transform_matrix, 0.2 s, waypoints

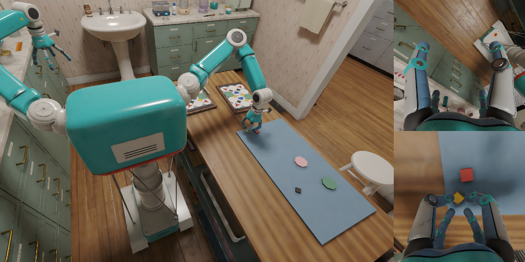R -94 -576 47, 0 0 -100, -69 72 0, 29, tips 0 -22 123, 22 0 123, 0 21 123, -21 0 123. L 498 282 274, 0 0 -100, 0 -100 0, 126, tips 0 73 123, 73 0 123, 0 -73 123, -73 0 123. Base. Camera -598 10 768, 60 -32 -74, -41 -91 6
right matrix: -0.722 -0.691 -0.001 -0.094 -0.691 0.722 0.004 -0.576 -0.002 0.003 -1.000 0.047; gripper: 0.029; thumb: 0.000 -0.022 0.123; index: 0.022 0.000 0.123; middle: 0.000 0.021 0.123; ring: -0.021 0.000 0.123
left matrix: 1.000 0.000 -0.001 0.498 0.000 -1.000 0.000 0.282 -0.001 0.000 -1.000 0.274; gripper: 0.126; thumb: 0.000 0.073 0.123; index: 0.073 0.000 0.123; middle: 0.000 -0.073 0.123; ring: -0.073 0.000 0.123
base: 0.000 0.000 0.000

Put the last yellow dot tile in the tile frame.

right matrix: -0.716 -0.698 -0.001 -0.092 -0.698 0.716 0.004 -0.575 -0.002 0.004 -1.000 0.039; gripper: 0.030; index: 0.021 0.000 0.123; middle: 0.000 0.022 0.123; ring: -0.022 0.000 0.123
left matrix: 1.000 0.000 -0.001 0.499 0.000 -1.000 0.000 0.282 -0.001 0.000 -1.000 0.274
